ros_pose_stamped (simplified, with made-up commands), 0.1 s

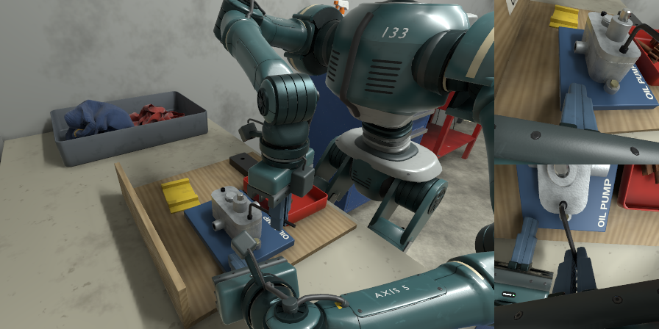R 434 131 113, -2 0 -100, -95 -30 2, 4. L 510 113 42, -18 -88 -44, -98 21 -2, 0. Base. Camera 675 396 432, -47 -72 -51, -84 55 1
right_pose: {position: {x: 0.4341, y: 0.1311, z: 0.1125}, orientation: {x: 0.806, y: -0.592, z: -0.011, w: 0.005}}
right_gripper: {position: 0.0037}
left_pose: {position: {x: 0.5104, y: 0.1135, z: 0.0421}, orientation: {x: 0.531, y: -0.661, z: 0.340, w: 0.408}}
left_gripper: {position: 0.0000}
base: {forward: 0.0000, left: 0.0000, turn_left: 0.000}

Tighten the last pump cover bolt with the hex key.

right_pose: {position: {x: 0.4462, y: 0.1325, z: 0.1105}, orientation: {x: 0.757, y: -0.653, z: -0.008, w: 0.008}}
right_gripper: {position: 0.0004}
left_pose: {position: {x: 0.5077, y: 0.1150, z: 0.0225}, orientation: {x: 0.541, y: -0.666, z: 0.323, w: 0.400}}
left_gripper: {position: 0.0003}
base: {forward: 0.0001, left: 0.0002, turn_left: 0.000}
